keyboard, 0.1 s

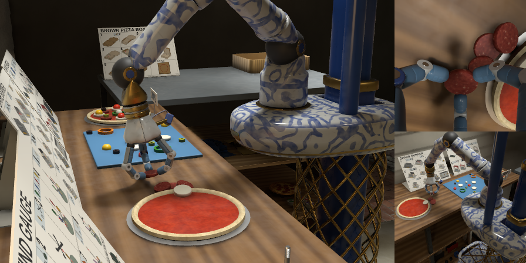R -115 428 1121, 18 98 -3, 25 -8 -97, 34, tips 0 -24 132, 22 13 132, -22 13 132. Base. Camera 459, 0 27 96, 100 1 0

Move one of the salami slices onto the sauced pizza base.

> r5 i1 j3 x15
